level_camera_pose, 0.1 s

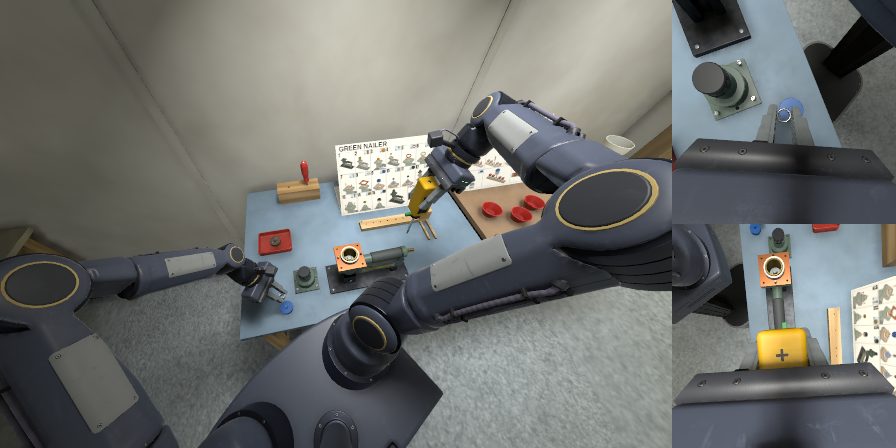R 218 423 402, -40 91 -9, -20 0 98, 42. L -175 708 246, 48 87 -12, -25 0 -97, 18. Base. Head -41 53. Camera 1589, 0 80 60, 100 0 0
R555606351460591491480500598042 L456677312548587488475500403018 B500500500 E500500

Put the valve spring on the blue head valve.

R555606351460591491480501598032 L458682307547587484468500405000
